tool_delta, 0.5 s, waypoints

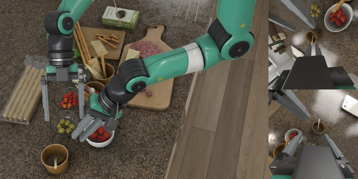R -182 906 681, 2 78 -62, -98 -10 -16, 80. L -136 905 614, -57 81 -13, 81 58 2, 12. Base. Camera 1945, 0 76 65, 100 -1 0

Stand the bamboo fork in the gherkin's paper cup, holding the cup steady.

done
